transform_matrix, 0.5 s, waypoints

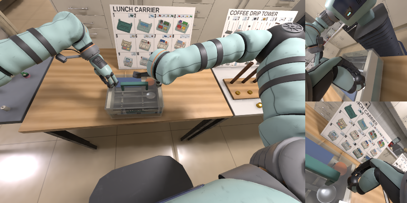R 476 -161 125, 0 1 -100, 88 -48 0, 18, tips 11 23 104, 18 53 106, 3 54 105. L 515 44 126, -1 -1 -100, 74 67 -1, 18, tips 14 -23 104, 17 -54 105, 3 -54 105. Base. Camera 183 -22 506, 47 -19 -86, -28 -96 6
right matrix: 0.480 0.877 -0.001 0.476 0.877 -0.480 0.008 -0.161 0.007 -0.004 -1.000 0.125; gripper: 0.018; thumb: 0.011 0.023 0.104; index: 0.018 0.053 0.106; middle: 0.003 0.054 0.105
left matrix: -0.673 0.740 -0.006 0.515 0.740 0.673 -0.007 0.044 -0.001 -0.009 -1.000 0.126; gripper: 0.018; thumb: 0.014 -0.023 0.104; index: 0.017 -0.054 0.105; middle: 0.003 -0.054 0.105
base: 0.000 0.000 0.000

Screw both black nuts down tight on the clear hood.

right matrix: 0.496 0.869 -0.001 0.476 0.869 -0.496 -0.001 -0.161 -0.002 0.000 -1.000 0.126; gripper: 0.003; thumb: 0.015 0.039 0.099; index: 0.017 0.042 0.102; middle: 0.003 0.048 0.103
left matrix: -0.660 0.751 -0.006 0.515 0.751 0.660 -0.004 0.043 0.001 -0.007 -1.000 0.126; gripper: 0.004; thumb: 0.012 -0.036 0.100; index: 0.017 -0.043 0.102; middle: 0.004 -0.047 0.102
